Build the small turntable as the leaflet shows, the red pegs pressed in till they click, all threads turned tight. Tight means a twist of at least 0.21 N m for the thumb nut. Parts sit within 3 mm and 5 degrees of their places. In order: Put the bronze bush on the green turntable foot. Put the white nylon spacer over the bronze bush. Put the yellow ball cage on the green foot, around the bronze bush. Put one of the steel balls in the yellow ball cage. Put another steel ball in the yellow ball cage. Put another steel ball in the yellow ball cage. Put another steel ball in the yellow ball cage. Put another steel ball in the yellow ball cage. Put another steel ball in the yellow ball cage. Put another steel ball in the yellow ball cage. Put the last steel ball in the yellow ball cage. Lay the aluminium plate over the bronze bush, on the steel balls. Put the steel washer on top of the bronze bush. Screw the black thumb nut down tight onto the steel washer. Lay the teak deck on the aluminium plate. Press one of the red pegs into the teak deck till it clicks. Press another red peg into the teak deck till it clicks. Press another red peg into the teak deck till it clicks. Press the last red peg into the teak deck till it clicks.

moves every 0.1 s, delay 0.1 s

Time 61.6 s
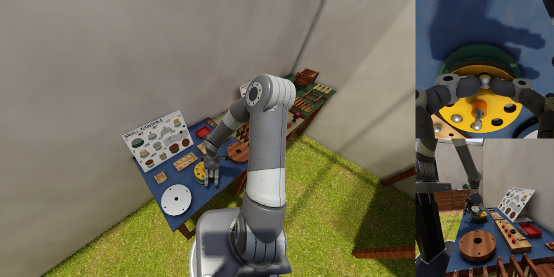C549 R507709362500600500498500400011t500482658i530595677m500517659r470601674e543552332

Rt500499500m500501500r500501500
Rt500498500m500502500
Rt500496500m500504500
R500499500t500490500i500515492m500509500r500510493
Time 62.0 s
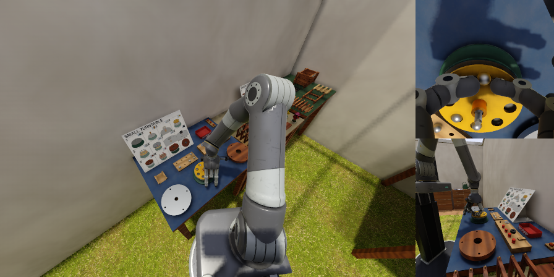C549 R507709362500600500498500400013t500481658i530595677m500518659r470602674e542552332

R499492500i500522487
R497486501i500522486r500517488
R488484503499500500500i500514490m500502501r500514490
R476487505498499500500i500510492r500511491
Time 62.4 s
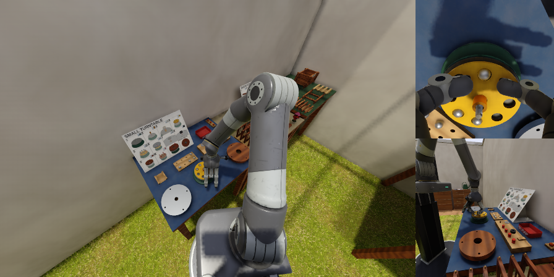C549 R507705362500600500498500400029t500473658i530614666m500526659r470613667e543550330

R464491508498498500500
R457495510498498500500i500504496r500504496
R453498511498498500500
R452500511498498500500
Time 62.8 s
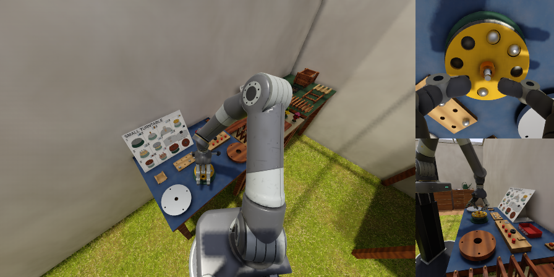C549 R493701365500600498500498400031t500471658i530623658m500526660r470620661e539552332

R453503511498498500500
R453506510498498500500
R454510510498498500500
R455514510498498501500
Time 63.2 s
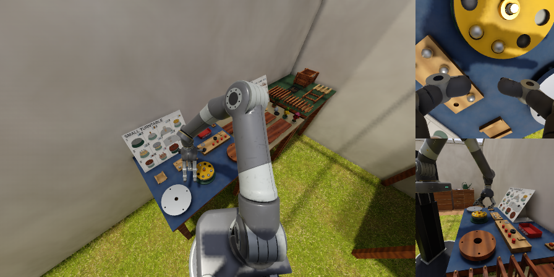C549 R471702370501600494503494400031t500471658i530624657m500526660r470620661e528561339

R461519509498498501500
R469522507498498500500
R481522504
R491518502500499501500
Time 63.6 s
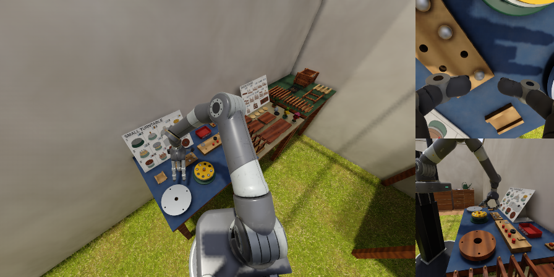C549 R454710373501599490506489401031t500471658i530624657m500526660r470620661e517574346

R498510501
hold
hold
hold
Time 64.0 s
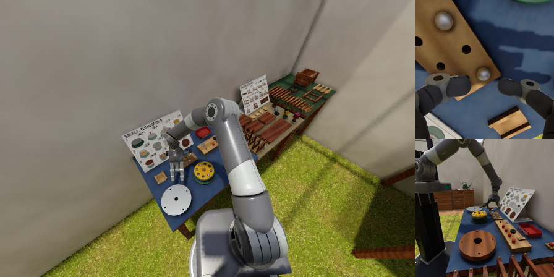C549 R452715374501599489507489401031t500471658i530624657m500526660r470620661e514579347

R500505501t500504500m500496500
R500510501t500505500m500495500
R500511500m500495500
R500509499t500504500m500495500
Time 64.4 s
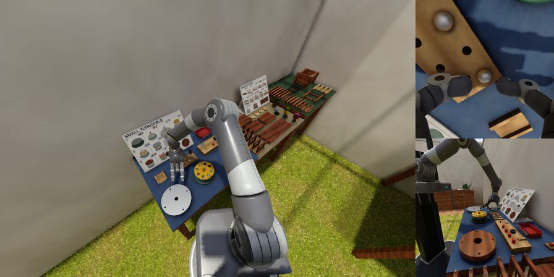C549 R452718374501599489507489401026t500474658i530624657m500523660r470620661e514580348

R500505500m500495500
R500503500t500503500m500495500
R500502500t500503500m500495500
Rt500504500m500500499
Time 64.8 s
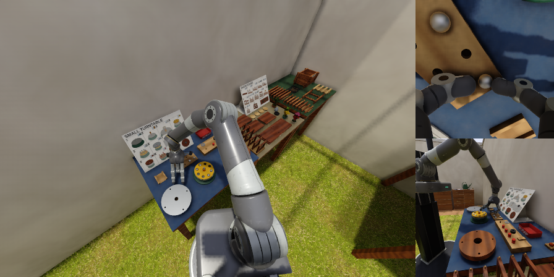C549 R452720374501599489507489401017t500477658i530624657m500518660r470620661e513582349

Rt500504500m500501500
Rt500504500
Rt500504500
Rt500499500
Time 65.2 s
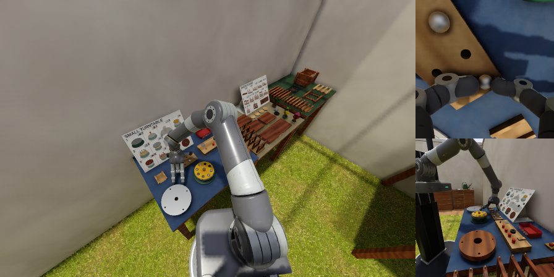C549 R452721374500599490507490401014t500481658i530624657m500518660r470620661e513582349

Rt500501498i500499502m500496498r500503497
R500499500t500503497i500495505m500492496r500499500
R501493500t500505497i500493506m500490495r500496504
R503485500i500493506r500494505
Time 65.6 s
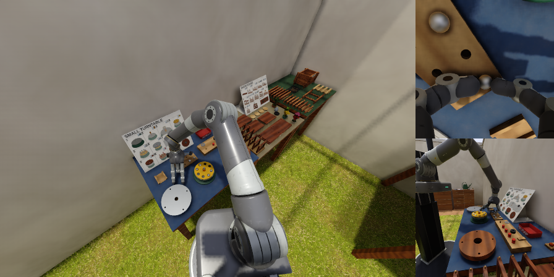C549 R452720374501599490507489401012t500482657i530623658m500517659r470619662e513582349

R512477499499501500500i500492506m500491496r500494504
R523473498499502500500t500505497i500492506r500494504
R535472498498503500500t500506497i500492506r500495504
R542474497497504500500i500492505r500494504
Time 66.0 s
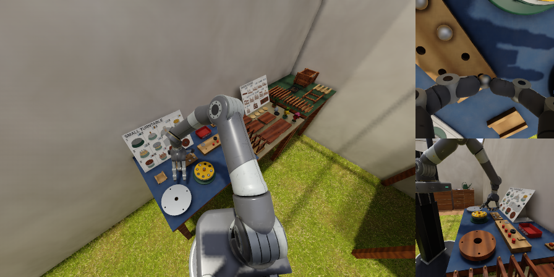C549 R457712374500599489506489401011t500482658i530614666m500516659r470611668e519574346

R546477497496505500500i500492505r500494504
R548480497496505499500r500497502
R549483497497504499500i500494503r500499501
R550487497497504500500
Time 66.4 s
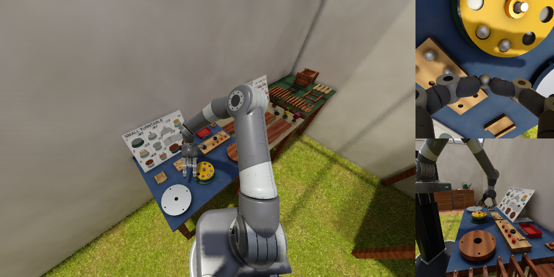C549 R477701372499599485499485401011t500482658i530605672m500517659r470605672e534563342

R550495497497505500500i500496502r500501499
R548503498497504500500i500496502r500502498
R536514498497503500500
R523522498497503499500i500497501r500498501
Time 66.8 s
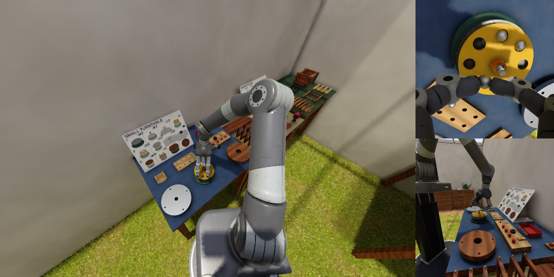C549 R498699371498598482493482402011t500482658i530600674m500517659r470605672e548558337

R511522499i500497501r500494503
R503516501
R500508500
Ri500499500r500495502
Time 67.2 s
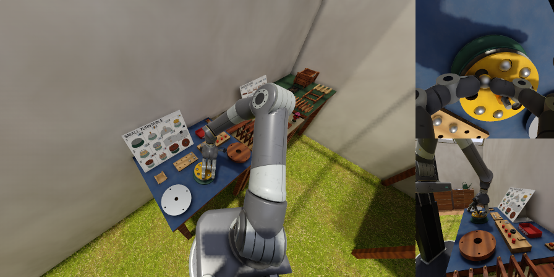C549 R505707370498598479490479403011t500482658i530596676m500517659r470602673e551563341

hold
Rr500495502
Rt500504498m500493497r500498501
Rt500501499m500498499r500501500
Rt500499500m500501500r500503499
